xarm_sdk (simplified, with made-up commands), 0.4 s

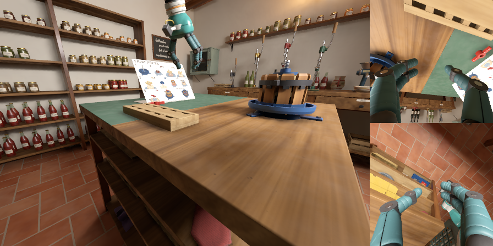R 531 -213 133, 0 -1 -100, -81 -59 1, 37, tips 0 -28 146, 12 26 146, -12 26 147. L 542 447 193, 38 10 -92, -24 97 0, 53, tips 0 36 145, 12 -34 146, -12 -35 147. Base. Head 46 17. Camera 163 67 135, 67 68 -30, 72 -70 0
right.set_servo_cartesian([530.5, -212.9, 133.2, 179.7, -0.3, -53.6])
right.set_gripper_position(247)
right.move_thumb(0.0, -27.6, 145.6)
right.move_index(11.5, 26.0, 146.2)
right.move_middle(-11.5, 26.4, 146.8)
left.set_servo_cartesian([542.4, 447.1, 192.7, 179.9, 23.4, -166.3])
left.set_gripper_position(358)
left.move_thumb(0.0, 35.7, 145.2)
left.move_index(11.5, -34.2, 146.3)
left.move_middle(-11.5, -34.8, 146.6)
base.move(0.0, 0.0, 0.0)
head.move(45.7, 17.2)

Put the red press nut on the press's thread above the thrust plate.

right.set_servo_cartesian([530.6, -213.0, 133.1, 179.6, -0.3, -53.6])
right.set_gripper_position(246)
right.move_thumb(0.0, -27.7, 145.6)
right.move_index(11.5, 25.6, 146.1)
right.move_middle(-11.5, 25.9, 146.7)
left.set_servo_cartesian([553.6, 555.8, 139.8, 179.8, 23.5, -166.3])
left.set_gripper_position(365)
left.move_thumb(0.0, 36.6, 145.2)
left.move_index(11.5, -34.6, 146.3)
left.move_middle(-11.5, -35.2, 146.7)
base.move(0.0, -0.1, 0.0)
head.move(45.6, 17.2)
